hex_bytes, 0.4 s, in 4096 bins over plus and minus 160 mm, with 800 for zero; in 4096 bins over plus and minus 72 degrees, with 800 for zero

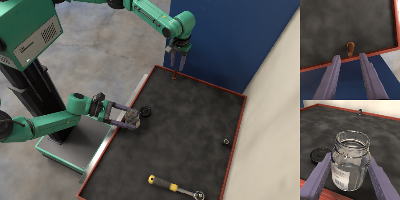R -40 781 433, 94 31 -12, -12 0 -99, 59. L 145 734 684, 2 100 -1, -83 3 56, 34. Camera 818, 3 83 56, 100 -3 0

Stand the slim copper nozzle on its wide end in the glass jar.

8008018008008008006388167FB801800800800941
